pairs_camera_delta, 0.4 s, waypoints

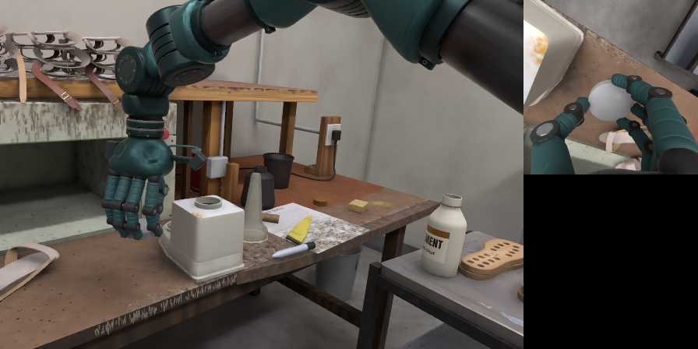R -203 80 685, -9 97 21, -25 18 -95, 54, tips 0 -38 144, 35 9 146, 12 35 147, -12 35 147, -35 16 146. Camera 383, 8 -97 -24

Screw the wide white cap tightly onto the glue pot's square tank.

position x=+68 y=-82 z=+49 rotation rx=+2.3 ry=-26.6 rz=-6.8 grip=-14 thumb thumb_x=+0 thumb_y=+31 thumb_z=-9 index index_x=+0 index_y=-11 index_z=-5 middle middle_x=+0 middle_y=-16 middle_z=-3 ring ring_x=+0 ring_y=-16 ring_z=-3 little little_x=+0 little_y=-12 little_z=-4
